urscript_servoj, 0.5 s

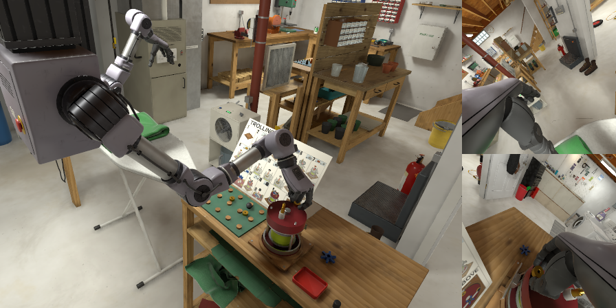R joints 34 11 73 -28 -101 76, 558 -467 158, 0 0 -100, 1 -100 0, 20, tips 15 29 124, 22 65 125, 5 65 124, -12 42 56, -28 40 51. L joints 53 27 97 28 -112 3, 593 424 415, 0 0 -100, -100 0 0, 96, tips 15 12 123, 26 -105 124, 5 -106 125, -16 -106 122, -40 -102 103. Torso joints 804. Base. Camera -188 -869 805, 61 61 -51, 73 -68 7
servoj([0.5910, 0.1967, 1.2701, -0.4885, -1.7672, 1.3333]) # right
rq_move(201) # right
set_thumb([0.015, 0.029, 0.124]) # right
set_index([0.022, 0.065, 0.125]) # right
set_middle([0.005, 0.065, 0.124]) # right
set_ring([-0.012, 0.042, 0.056]) # right
set_little([-0.028, 0.040, 0.051]) # right
servoj([0.9235, 0.4733, 1.6886, 0.4922, -1.9530, 0.0576]) # left
rq_move(0) # left
set_thumb([0.015, 0.012, 0.123]) # left
set_index([0.026, -0.105, 0.124]) # left
set_middle([0.005, -0.106, 0.125]) # left
set_ring([-0.016, -0.106, 0.122]) # left
set_little([-0.040, -0.102, 0.103]) # left
set_torso([0.804])
set_base([0.000, 0.000, 0.0000])

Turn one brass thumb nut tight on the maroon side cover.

servoj([0.4592, 0.2609, 1.4882, -0.3160, -1.6149, 0.9719]) # right
rq_move(194) # right
set_thumb([0.015, 0.028, 0.124]) # right
set_index([0.022, 0.066, 0.125]) # right
set_little([-0.027, 0.040, 0.051]) # right
servoj([0.9225, 0.4740, 1.6900, 0.4931, -1.9536, 0.0585]) # left
